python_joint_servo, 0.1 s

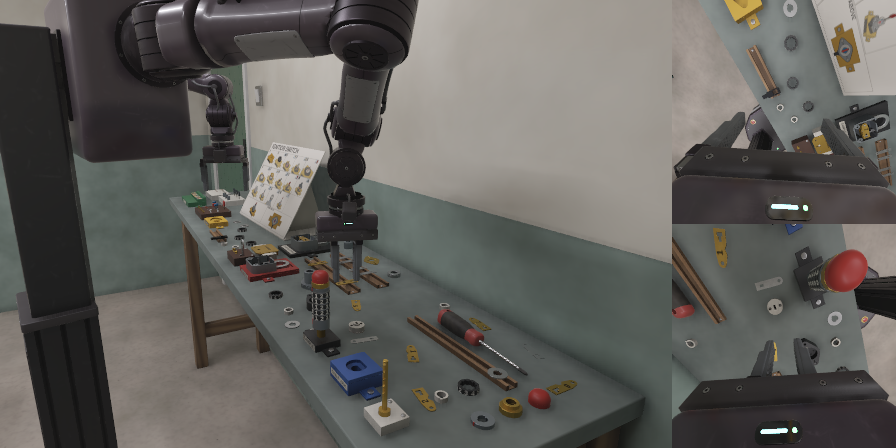R joints 95 65 -124 123 -64 -13 82, 345 -269 94, 0 0 -100, -88 48 0, 27. L joints 122 78 -134 117 -75 -1 -3, 380 364 171, 0 0 -100, 77 -64 1, 110. Torso joints 850. Base. Camera -156 -923 411, 57 78 -26, 81 -59 -1
right.servo_j([1.665, 1.141, -2.160, 2.140, -1.115, -0.228, 1.438])
right.gripper.move(0.027)
left.servo_j([2.121, 1.357, -2.346, 2.048, -1.303, -0.009, -0.054])
left.gripper.move(0.110)
torso.move(0.850)
base.move(0.000, 0.000, 0.000)

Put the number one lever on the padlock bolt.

right.servo_j([1.671, 1.308, -2.147, 2.081, -1.138, -0.209, 1.295])
left.servo_j([2.122, 1.356, -2.345, 2.047, -1.305, -0.008, -0.053])
